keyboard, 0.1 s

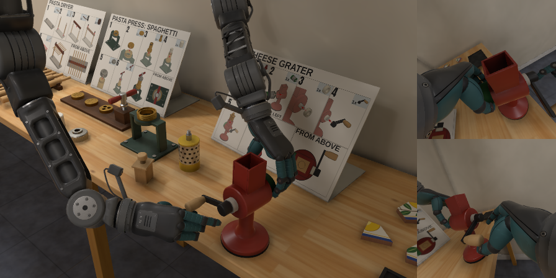R -11 543 588, 77 46 44, 62 -35 -71, 39, tips 14 9 124, 15 84 125, 6 44 74, -10 40 66. L 117 507 657, -13 98 -11, -72 -2 69, 47, tips 14 -15 124, 21 -82 125, 4 -72 124, -12 -74 122. Camera 637, 0 52 86, 100 0 0

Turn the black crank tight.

R> a2 r4 w1 L> x15
